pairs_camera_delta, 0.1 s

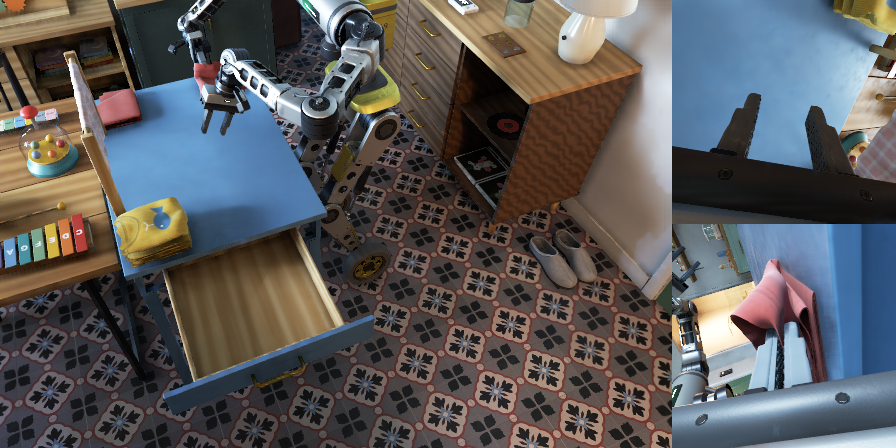R -456 -544 1957, 38 85 -37, -11 44 89, 4. L -332 -258 1522, -39 72 58, -83 0 -56, 42. Base. Camera 1949, 0 -65 -76

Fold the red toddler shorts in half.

R: position x=-1 y=+3 z=+5 rotation rx=-7.5 ry=+2.6 rz=-2.3 grip=-3 | L: position x=+0 y=+0 z=+0 rotation rx=+0.1 ry=+0.0 rz=+0.0 | base forward=+0 left=+0 turn_left=+0.0
